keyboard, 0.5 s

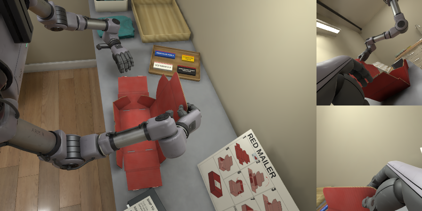R 188 721 533, -17 50 85, 96 -10 25, 0, tips 15 41 124, 21 55 126, 5 50 125, -11 46 121, -28 46 109. L -74 893 865, 34 66 -66, -29 75 60, 51, tips 15 -14 124, 24 -80 125, 5 -80 125, -14 -81 122, -35 -81 110. Base. Camera 986, 10 80 59, 99 -12 0

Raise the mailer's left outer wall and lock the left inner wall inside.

R> a1 f4 index 0 -1 -1 ring 0 2 2 L> d6 f33 s31 k2 q1 l1
